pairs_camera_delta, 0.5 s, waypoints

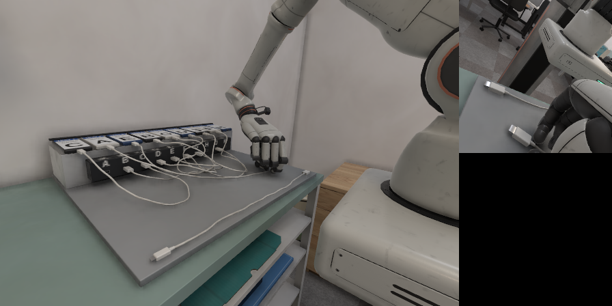R 126 64 709, 3 99 14, 48 11 -87, 1, tips 25 51 152, 25 85 157, 9 61 105, -14 57 93, -30 55 84. Base. Camera 254, 5 -96 -27

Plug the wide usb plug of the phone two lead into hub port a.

position x=+1 y=+7 z=+0 rotation rx=-0.4 ry=+0.0 rz=-0.2 grip=-1 thumb thumb_x=+0 thumb_y=+1 thumb_z=+3 index index_x=+1 index_y=-6 index_z=+0 middle middle_x=+0 middle_y=+0 middle_z=+0 ring ring_x=+0 ring_y=+0 ring_z=+0 little little_x=+0 little_y=+0 little_z=+0 | base forward=+0 left=+0 turn_left=+0.0
